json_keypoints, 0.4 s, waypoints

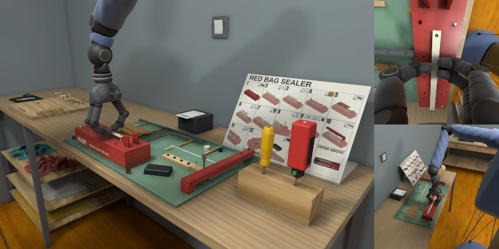R 560 1 86, 3 1 -100, -98 -19 -3, 8, tips 0 -20 159, 15 11 160, -15 11 160. Camera 261 -917 406, 54 79 -30, 82 -57 0
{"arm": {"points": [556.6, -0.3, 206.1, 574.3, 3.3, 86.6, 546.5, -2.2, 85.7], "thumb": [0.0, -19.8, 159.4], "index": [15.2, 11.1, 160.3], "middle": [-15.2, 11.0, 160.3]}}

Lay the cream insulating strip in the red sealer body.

{"arm": {"points": [557.4, -0.1, 201.4, 571.0, 2.7, 81.7, 551.3, -1.2, 81.1], "thumb": [0.0, -15.2, 157.1], "index": [15.2, 8.2, 159.1], "middle": [-15.2, 6.8, 158.3]}}
